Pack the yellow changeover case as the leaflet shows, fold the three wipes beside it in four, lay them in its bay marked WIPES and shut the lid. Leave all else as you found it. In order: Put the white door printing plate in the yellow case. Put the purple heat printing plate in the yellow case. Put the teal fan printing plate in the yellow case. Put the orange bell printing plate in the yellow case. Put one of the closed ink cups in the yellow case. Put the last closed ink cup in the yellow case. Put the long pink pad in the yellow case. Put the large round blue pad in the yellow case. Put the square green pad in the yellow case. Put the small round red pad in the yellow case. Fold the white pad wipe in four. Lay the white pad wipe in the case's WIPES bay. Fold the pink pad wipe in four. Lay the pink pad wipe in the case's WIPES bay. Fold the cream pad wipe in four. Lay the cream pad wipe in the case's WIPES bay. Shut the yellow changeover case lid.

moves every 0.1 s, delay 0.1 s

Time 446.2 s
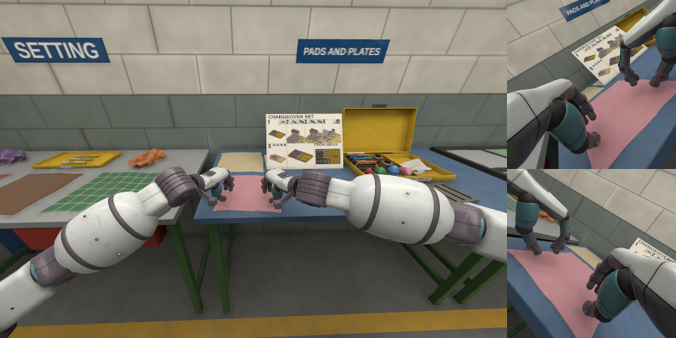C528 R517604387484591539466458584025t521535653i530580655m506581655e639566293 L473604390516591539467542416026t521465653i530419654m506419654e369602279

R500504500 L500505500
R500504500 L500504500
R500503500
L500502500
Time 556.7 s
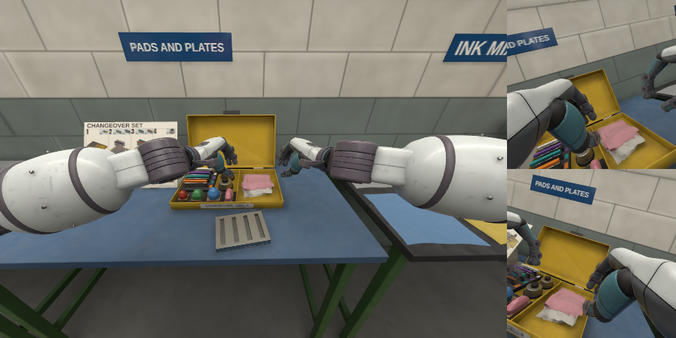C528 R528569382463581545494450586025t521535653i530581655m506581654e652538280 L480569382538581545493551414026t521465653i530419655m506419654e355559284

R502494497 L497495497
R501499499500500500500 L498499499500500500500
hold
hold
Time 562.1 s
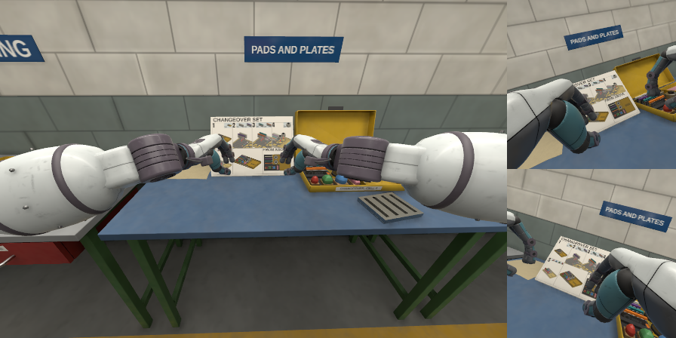C528 R529567379463581545494449586025t521535653i530581655m506581654e651537278 L478567380538581545493551414026t521465653i530419655m506419654e351557282

B493540500
B493539500
B493539499
B492538499
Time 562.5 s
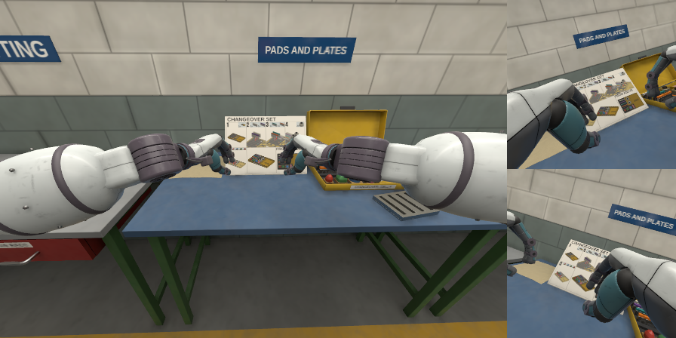C528 R530567380463581545494449586025t521535653i530581655m506581654e653537278 L479567380538581545493551414026t521465653i530419655m506419654e354557282

B492538500
B493537500
B493536500
B493535500
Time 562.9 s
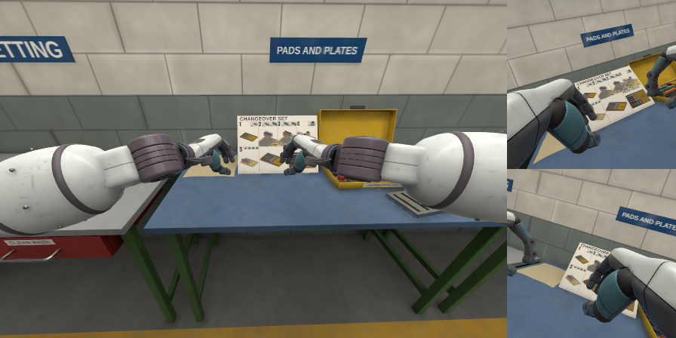C528 R529567380463581545494449586025t521535653i530581655m506581654e653537278 L479567380538581545493551414026t521465653i530419655m506419654e353557282

B494534500
B494533499
B494532499
B494531500
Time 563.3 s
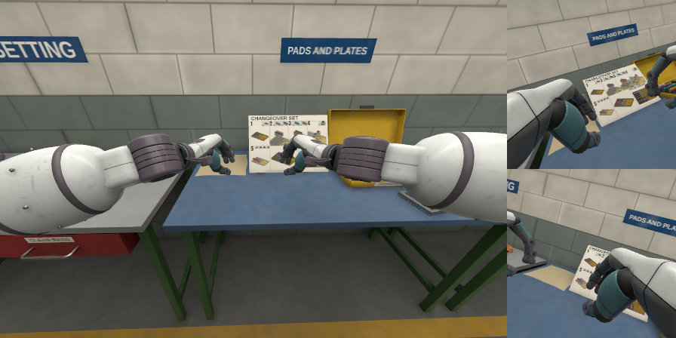C528 R529567379463581545494449586025t521535653i530581655m506581654e652537278 L479567380538581545493551414026t521465653i530419655m506419654e352557282

B494529500
B494528500
B495527500
B495526500
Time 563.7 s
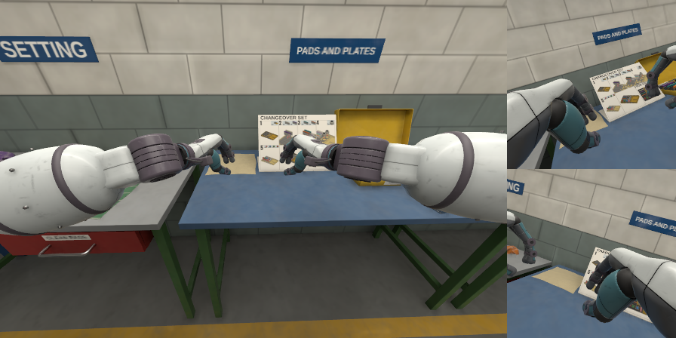C528 R529567379463581545494449586025t521535653i530581655m506581654e653537278 L479567380538581545493551414026t521465653i530419655m506419654e354557282

B495525500
B496523500
B496522500
B496521500
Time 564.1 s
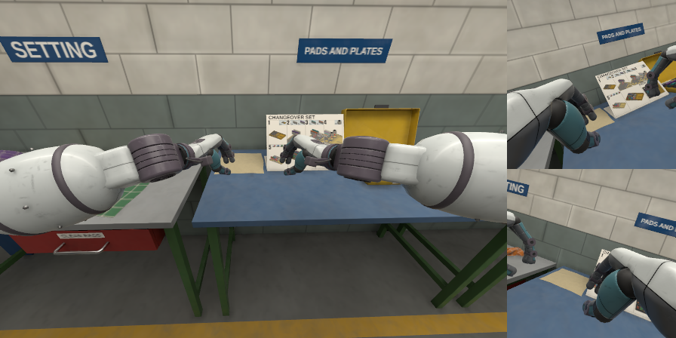C528 R530567380463581545494449586025t521535653i530581655m506581654e652537278 L479567380538581545493551414026t521465653i530419655m506419654e352557282

B496519500
B497517500
B497516500
B497515499
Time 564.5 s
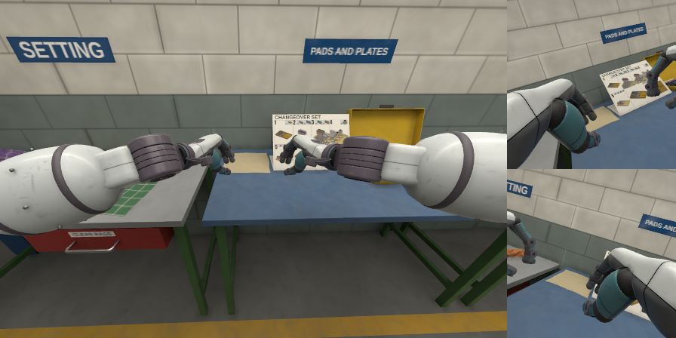C528 R530567380463581545494449586025t521535653i530581655m506581654e653537278 L479567380538581545493551414026t521465653i530419655m506419654e354557282

B498513499
B498511500
B498509500
B498508500
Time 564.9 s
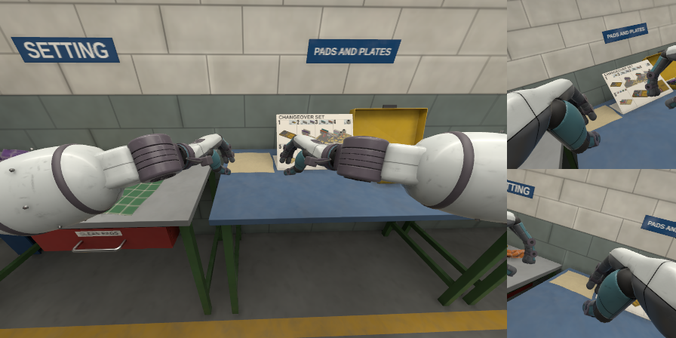C528 R529567379463581545494449586025t521535653i530581655m506581654e653537278 L479567380538581545493551414026t521465653i530419655m506419654e353557282

B499507500
B499505500
B499503500
hold
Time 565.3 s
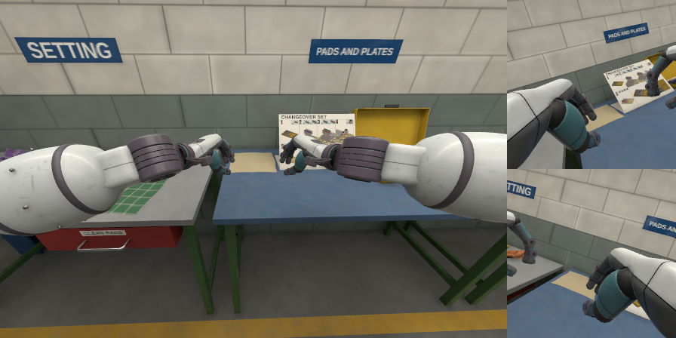C528 R530567379463581545494449586025t521535653i530581655m506581654e653537278 L479567380538581545493551414026t521465653i530419655m506419654e354557282

hold
hold
hold
hold
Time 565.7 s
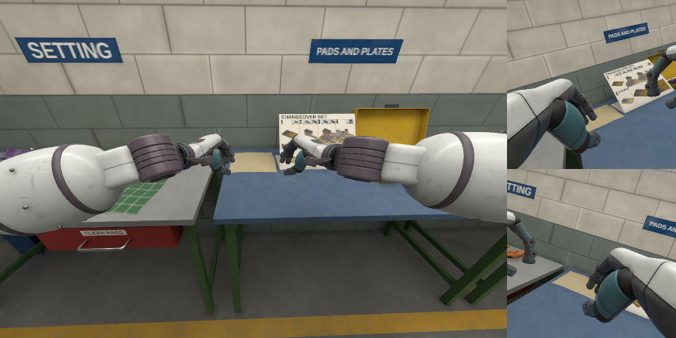C528 R529567379463581545494449586025t521535653i530581655m506581654e653537278 L479567380538581545493551414026t521465653i530419655m506419654e353557282

Lt502499500i500498500
Lt525494500i501483502m499490503
Lt552468488i503447495m499462506
Lt560445468i506419475m499426496
Lt539429450i506426465m501414477
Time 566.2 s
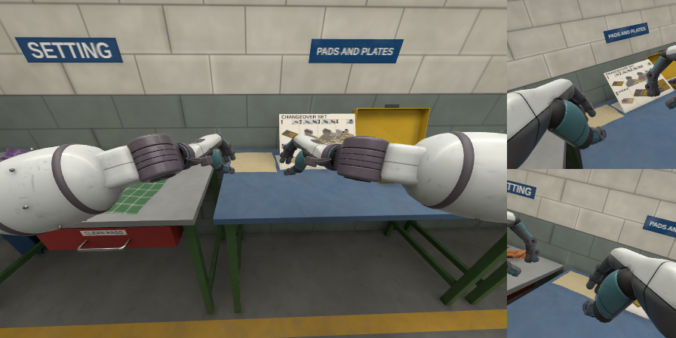C528 R529567379463581545494449586025t521535653i530581655m506581654e653537278 L479567380538581545493551414039t560449650i532385655m505395660e353557282

Lt503433447i504459474m501431466
Lt484456464m501463473
Lt485481486i501493493
Lt491495499m500496496
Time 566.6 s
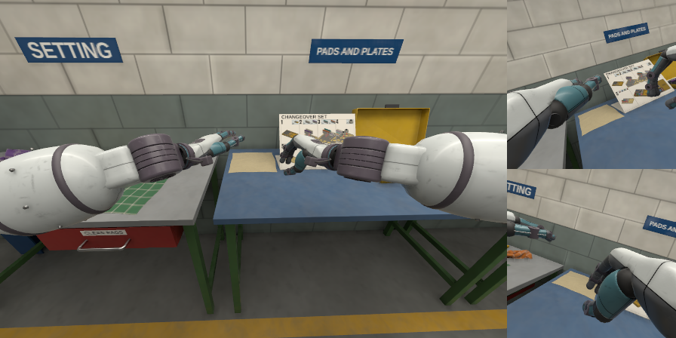C528 R529567379463581545494449586025t521535653i530581655m506581654e653537278 L479567380538581545493551414035t581377593i537328625m506314630e353557282

Rt501500500i500502500
Rt525505500i501517502m500510504 Lt499500501
Rt552532488i503556494m499535506 Lt501501500
Rt561555469i506578477m500574496
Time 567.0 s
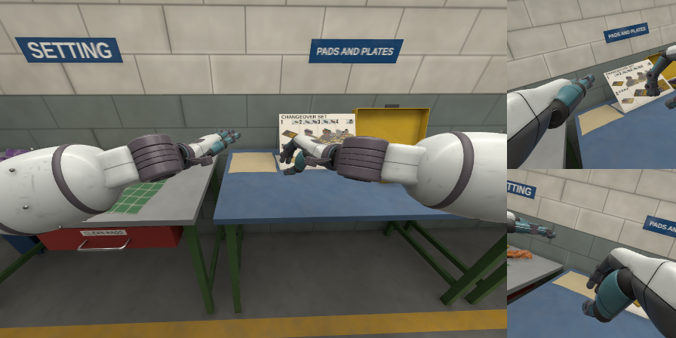C528 R529567379463581545494449586031t535537654i531591656m506586657e653537278 L479567380538581545493551414036t574372592i537322620m506310626e353557282

Rt539571450i506573465m500587477 Lt499500500
Rt503567447i504540474m501571466 Lt498499500
Rt491541465
Rt484520485i501507493m501514486
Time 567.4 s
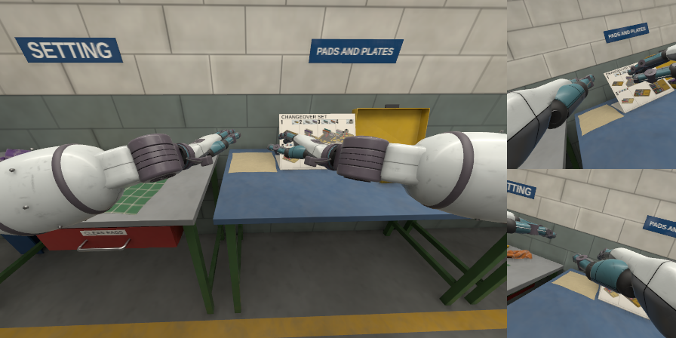C528 R529567380463581545494449586044t590608606i537670627m506675640e653537278 L479567380538581545493551414036t573373592i537322620m506310626e353557282

Rt490505499m500504495
hold
R500502502499500499500 L499502502499500501500
R500504506498500498500 L499504505498500502500
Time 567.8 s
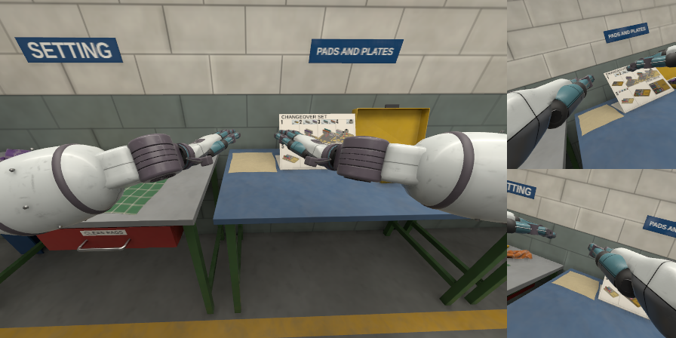C528 R529567379463581545494449586035t573628592i537677620m506689626e653537278 L479567380538581545493551414035t572372592i537322620m506310626e353557282

R500507511497499496500 L498507510497501504500
R501511515496498494500 L497511515496501506500
R501514520495498493500 L495515520495501507500
R501515524494498492500 L494517523494502508500
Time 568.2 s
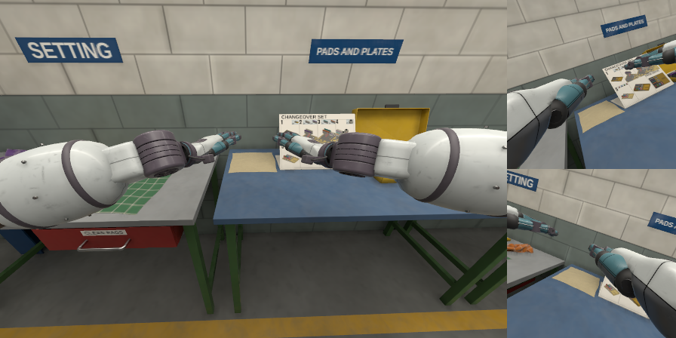C528 R530570383467585541490453588035t573628592i537677620m506689626e651536281 L478570384534585541489547412035t572372592i537322620m506310626e355556285

R500517525493498491500e483487520 L493518525493502509500
R501517525493498491500e482485520 L493518525493502510500e512489515
R502517525493498490500e481487520 L494518524493501510500e512489515
R502517526494498490500e479489521 L495517524494501509500e508494511
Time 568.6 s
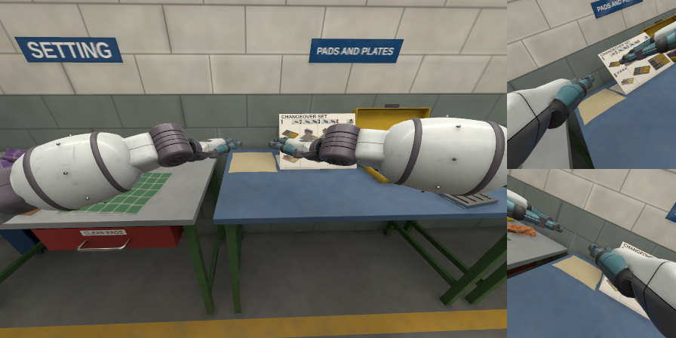C528 R531579394479593530481466592035t573628592i537677620m506689626e642530291 L474579395522593530480534408035t572372592i537322619m506310626e361552292

R501518526494498491500 L494519525493502509500e515495516
R500518526493498491500 L494519526493502510500e518494518
R501518526493499490500 L494518525493501510500e519494518
R501517526494499490500 L494518524494501510500e519495517
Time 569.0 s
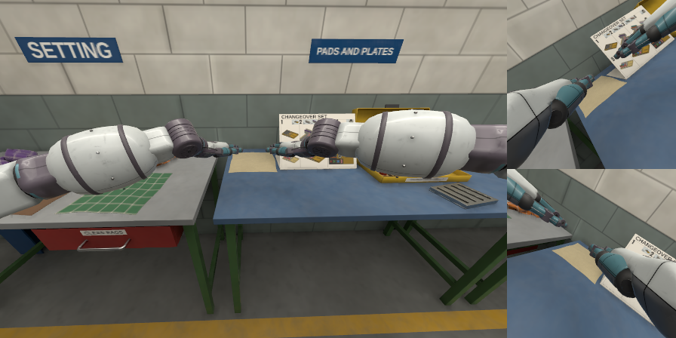C528 R531586404490597520474477594035t573628592i537677620m506689626e635527298 L471586403511597520475523406035t572372592i537322619m506310626e367550298

R501518525494498491500 L494519524494502510500
R501518525494498491500 L495518524494502509500
R501519525494498491500 L495518525493501509500
R500518525494498490500 L494519524494501509500
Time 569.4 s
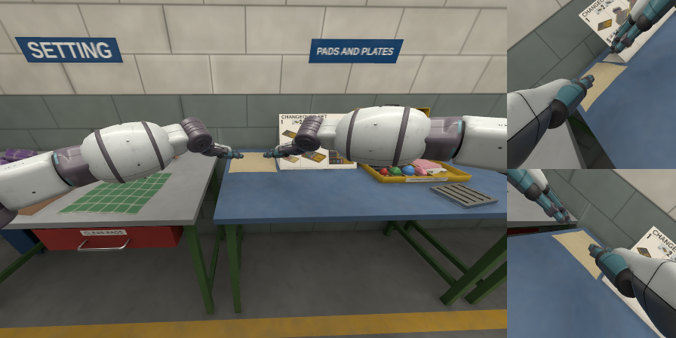C528 R532594414503599510469491595035t573628592i538677620m506689626e623525307 L468594413497599510470509405035t572372592i537322619m506310626e376548306

R501518525494498491500e468501521 L494519523494502509500
R500517523494498492500 L494519522495502509500
R500516519496499493500 L496516519496501508500e524497514
R500515515497499494500 L498515515497501506500
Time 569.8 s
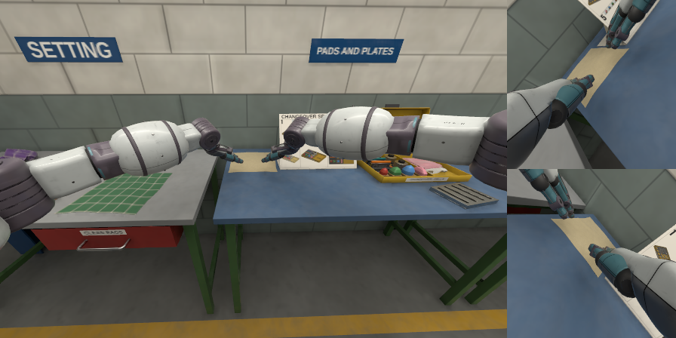C528 R533602425516599499466507594035t573628592i538677620m506689626e607527317 L465603423483599499467494406035t572372592i537322619m506310626e389548314

R501512511499499496500 L499512510498501503500
R500511507500500498500 L499512506499500502500
R500510504500500499500 L499510504
R500510503 L500510503
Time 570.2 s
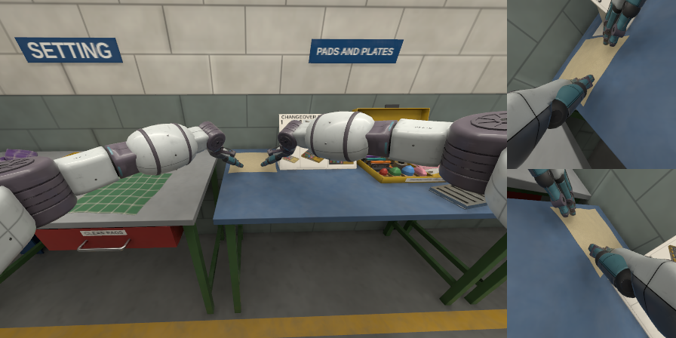C528 R533608429521598497466510593035t573628592i538677620m506689626e602530319 L464609427479598496467489406035t572372592i537322619m506310626e393549317

R500509503 L500510503
R500509503 L500509503
R500508502 L500507502
R500507501 L500506502
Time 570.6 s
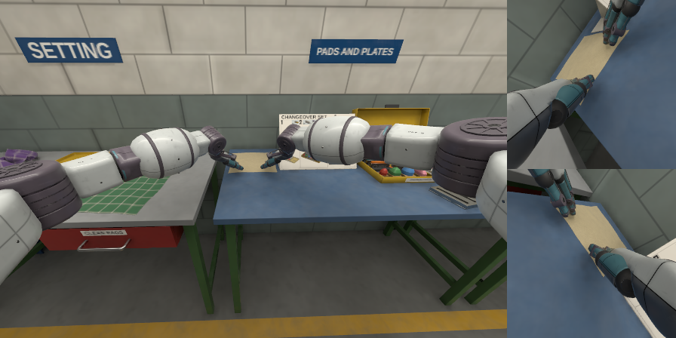C528 R534612430522598497465511593035t573628592i538677620m506689626e601532320 L464613429479598496467489406035t572372592i537322619m506310626e394551317

hold
R500502501 L500503500m501500500
L500503500
Lm501501500
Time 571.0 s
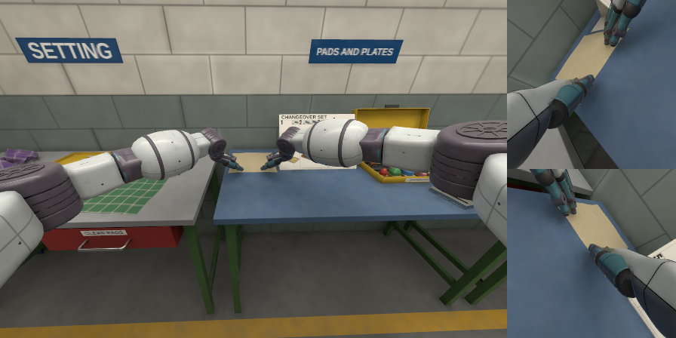C528 R534613431522598497465511593035t573628592i538677620m506689626e601533321 L464614429479598497467490406035t572372592i537322619m506310626e395552317

hold
hold
R500501500
R500502500 Lm501502502
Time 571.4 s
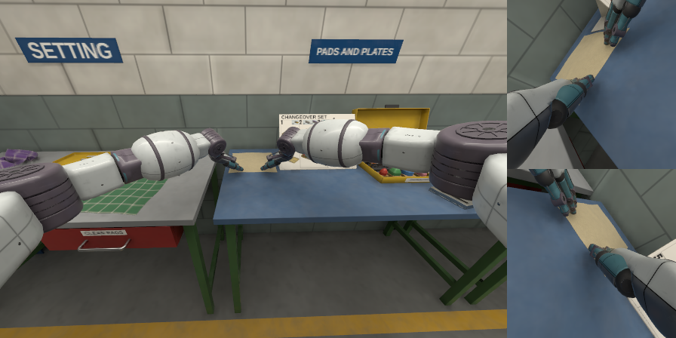C528 R534614431522598497465510593035t573628592i538677620m506689625e601533321 L464614429479598497467490406036t572372592i537322619m506310624e394552317

R500502499 L500501499i500501500
R500502497m501500501 L500501497
R500501493 L500501493m501502503
R500501488e507493496 L500501489
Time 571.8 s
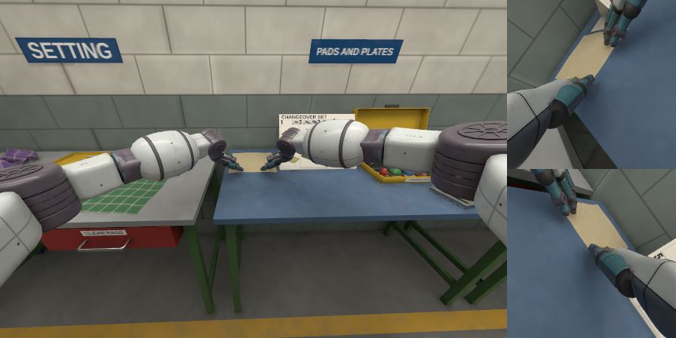C528 R533614429522598498465510593036t573628592i537678619m506691624e602533320 L464614428479598497467490406035t572372592i537323619m506310624e393552316

R500501484 L500501484
R500500482m501498503 L499501481i501500501m501503504e488497494
R500501481 L500501480e487496493
R501501481m501498503 L500501480m501503504e488498493
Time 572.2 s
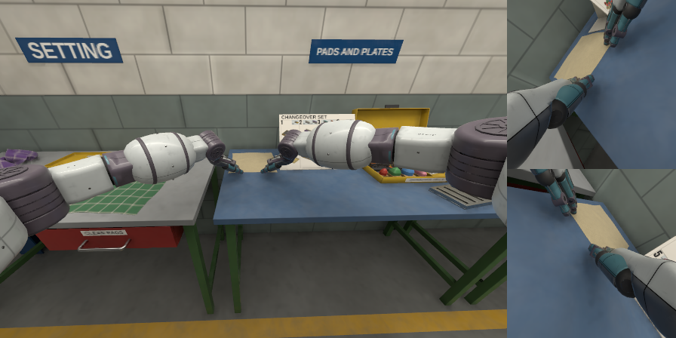C528 R533614423522598498465510593036t573628592i537678619m506691625e606531318 L464614422479598498467491406036t572372592i538322619m506310625e390552315

R501501480 L500501480e488499493
R500501480 L500501480e488498493
R500501480m501498502 L500501480m502504504
R500500480m501497502 L500500480i500500499
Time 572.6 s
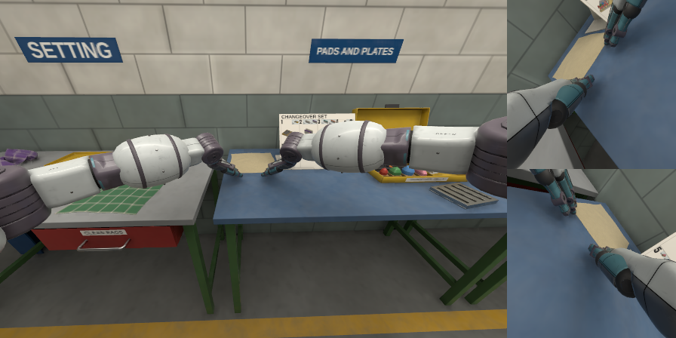C528 R534613414522598498466509593036t573628592i537677619m506691625e612529314 L464614412479598498467491406036t572372592i538323620m506309625e382551310

R500501479e511496493 L500501480i499500500m502504505
R500501479e509496494 L500501479
R500501479m500498502e510495493 L500501479m501504505
R500501480e508494494 L500500480m502506506
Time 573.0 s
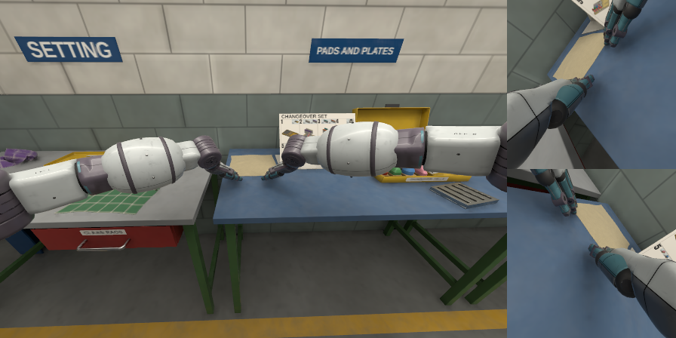C528 R534613406522598498466509593036t573628592i538677619m507690625e616528312 L464614404479598498467491406036t572372592i537322619m506310625e379551308

R500502480 L500502479
R500500481 L500501480
R500501480 L500502480m501503503
R500501480 L500502480
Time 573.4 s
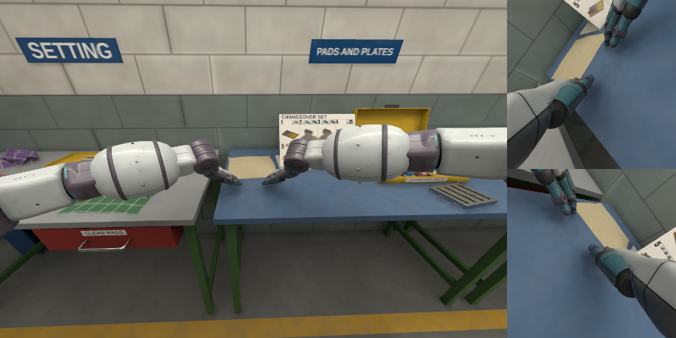C528 R534614396522598498465509593035t573628592i537677619m506689625e621527308 L464614395479598498467491406035t572372592i537323620m506311626e373551304

R500501480m501499502 L500502480
R500501481 L500501481
R500501484m501497503e505496495 L500501484e493496495
R500500487m501498503 L500501487
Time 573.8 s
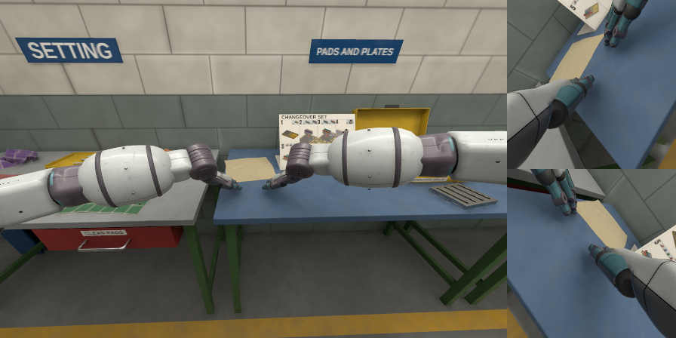C528 R534614389521598498465509593036t573628592i537678619m506690625e625526306 L464614387479598498467491406035t572372592i537323620m506311626e370551301

R500500491 L500501491
R500501495 L500501494m501503504
Rm501499501
Rm501497503
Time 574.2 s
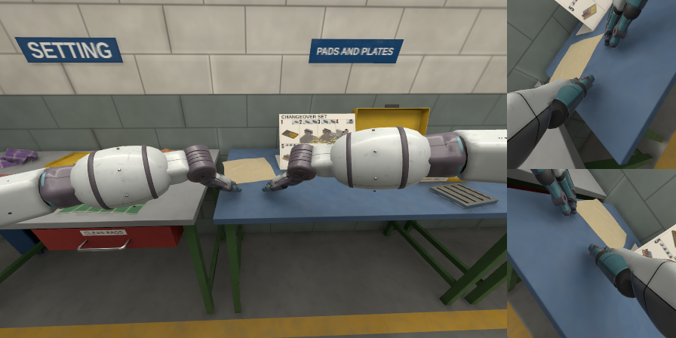C528 R534614386522598498466510593036t573628592i538677619m506690625e626526305 L464614384479598498467491406035t572372592i537323620m506310626e369551300

Rm501497502
Rm501498502
Lm502504504
R500499500m500498503 L500500500
R500497500 L500498500
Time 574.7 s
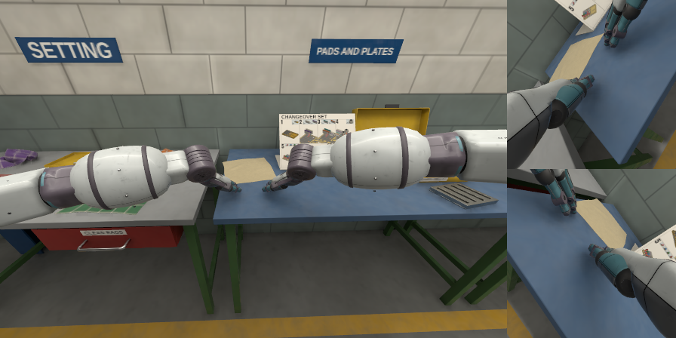C528 R534613386522598498466510593036t573628592i538677619m506690626e626525305 L464614384479598498467491406035t572372592i537323620m506311626e369551300

R500494500 L500494500
R500491500 L500491501
R500489503m500500499 L500489503m501501501
R499489508m500502498 L499489506m499497497
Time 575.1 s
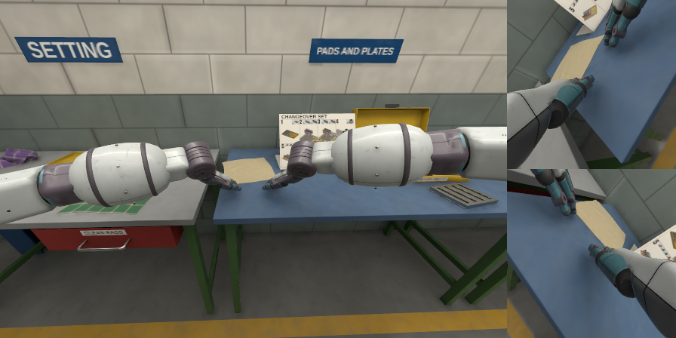C528 R534610386522598497465510593035t573628592i538677619m506688628e626524305 L464611384478598497467490406033t572372592i537323620m508314629e369549300

R498492516e492495505 L499492511
R496496523e487497509 L498496516
R496499528e485501511 L498499520m499499499
R496500530e483501512 L497500522
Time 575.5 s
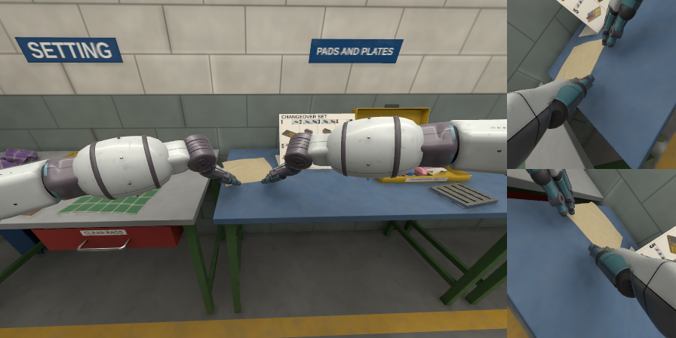C528 R533608393522598497465511593036t573628592i538677619m506690626e623523307 L464608389478598496467489406035t572372592i537323620m507311627e371548302

R496499531 L497500522
R495499530 L497500521
R496502528 L498501520
R497502525 L498502518
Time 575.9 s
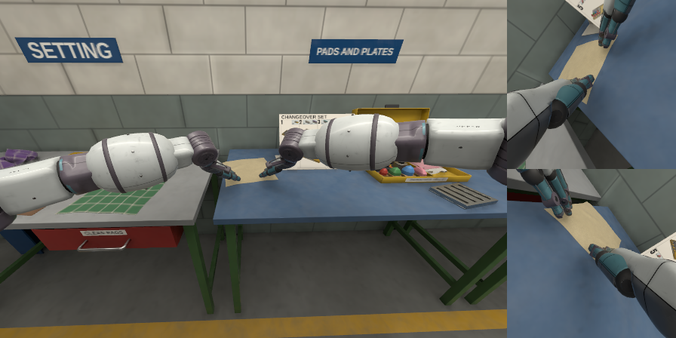C528 R531608406522598496466511593036t573628592i538677619m506690626e615525312 L462609399478598496467489406035t572372592i537323620m506310626e374549305

R497504518 L499504513e504499503
R499506510 L499506507
R500508504e497503502 L499507503
R500508501e498500501 L500509500
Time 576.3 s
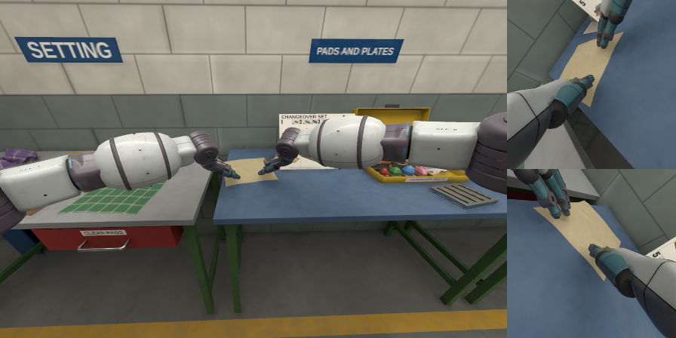C528 R530611413522598496466511593036t573628592i538677619m506690626e610527315 L462611403478598496467489406035t572372592i537323620m506310626e377549306

R500508500 L500508500
R500507500 L500507500
R500506500 L500506500
R500504500
